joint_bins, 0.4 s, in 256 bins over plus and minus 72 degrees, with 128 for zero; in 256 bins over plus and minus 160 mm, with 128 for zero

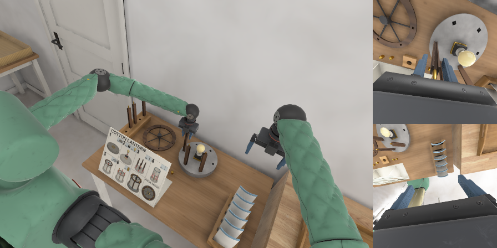R joints 3 113 10 115 115 -91 27, 569 -552 1350, 0 0 -100, 0 -100 0, 110. L joints 86 11 -101 82 -92 78 75, 806 -143 958, 0 1 -100, 7 -100 -1, 36. Torso joints 774. Base. Camera 2 -463 1981, 63 26 -73, 49 -86 11

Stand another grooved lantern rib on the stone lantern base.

128 128 128 128 128 128 128 255 134 132 132 133 132 133 129 93 128 128 128 128
